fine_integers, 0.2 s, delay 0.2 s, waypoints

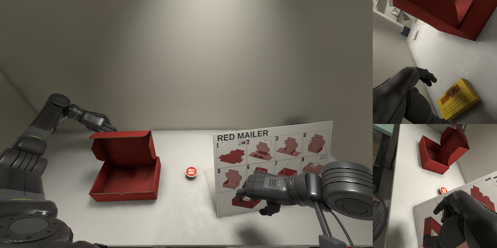R 305 -73 952, 1 0 -100, 18 98 0, 29, tips 15 16 124, 15 77 125, 6 43 74, -9 40 66, -21 39 60. L 417 619 901, 34 6 -94, -19 98 -1, 81, tips 15 1 125, 24 -95 125, 6 -95 126, -10 -40 66, -21 -39 60. Base. Head 22 38. Camera 92 35 1391, 70 30 -64, 38 -93 -1
30476,-7327,95213,2761,31244,71,2883,1509,1631,12408,1483,7696,12498,617,4333,7438,-948,3984,6596,-2129,3869,5967,41704,61939,90076,-2681,27812,387,8118,1494,123,12461,2361,-9516,12531,609,-9475,12553,-988,-4049,6580,-2142,-3933,5966,0,0,0,3859,6611

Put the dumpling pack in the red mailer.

30555,-7331,95193,2760,31248,68,2855,1519,1608,12409,1483,7698,12497,617,4341,7476,-950,3989,6603,-2115,3860,5963,41737,61885,87346,-2677,27827,412,7978,1499,35,12459,2361,-9365,12531,609,-9375,12553,-1005,-3995,6533,-2096,-3940,6006,38,-13,-5,3864,6604
